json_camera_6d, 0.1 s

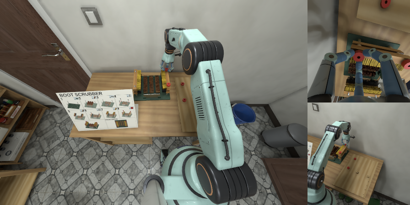R 103 -269 817, 0 47 88, -26 85 -45, 26, tips 0 -21 147, 18 10 146, -18 12 146. Base. Head 0 62. Camera 741, 0 -47 -88
{"arm": {"position": [0.103, -0.269, 0.817], "rotation": [0.964, 0.235, -0.122, -0.264, 0.853, -0.450], "gripper": 0.026, "thumb": [0.000, -0.021, 0.147], "index": [0.018, 0.010, 0.146], "middle": [-0.018, 0.012, 0.146]}, "base": [0.000, 0.000, 0.000], "head": [0.001, 1.082]}

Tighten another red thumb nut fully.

{"arm": {"position": [0.103, -0.269, 0.817], "rotation": [0.737, 0.598, -0.315, -0.676, 0.653, -0.343], "gripper": 0.010, "thumb": [0.000, -0.015, 0.145], "index": [0.012, 0.007, 0.144], "middle": [-0.014, 0.008, 0.144]}, "base": [0.000, 0.000, 0.000], "head": [0.001, 1.082]}
